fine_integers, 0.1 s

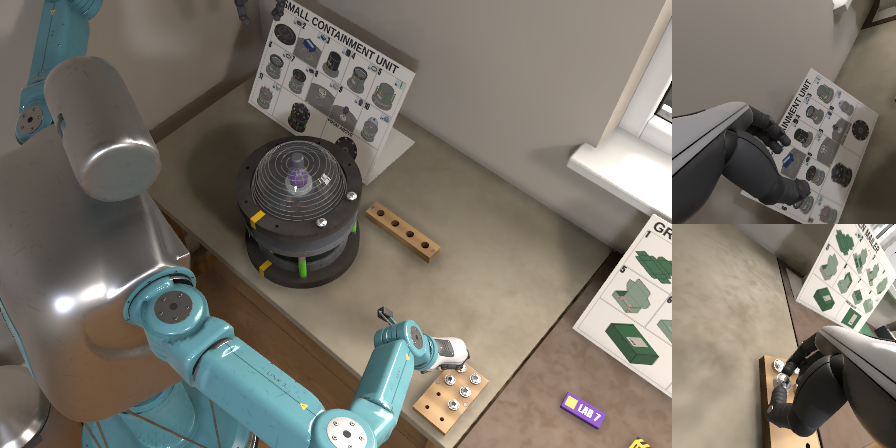R 493 -442 791, 0 0 -100, 92 -40 0, 7, tips 17 31 107, 18 62 108, 7 44 67. L 580 300 1122, 0 0 -100, -96 29 0, 49, tips 16 -15 124, 21 -79 125, 4 -79 125. Base. Camera 9 -752 2050, 34 46 -82, 81 -59 0
49268,-44236,79079,26290,17191,63,696,1733,3077,10652,1823,6181,10832,655,4364,6653,57992,29955,112196,18730,-25165,2,4902,1570,-1481,12437,2139,-7874,12490,397,-7891,12500,0,0,0

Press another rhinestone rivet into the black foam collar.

52021,-40327,81247,24805,19276,74,0,1737,3332,10528,1834,5800,10667,653,4362,6543,57976,29949,112211,18727,-25166,12,4923,1559,-1475,12437,2131,-7810,12490,403,-7834,12494,-14,-27,3
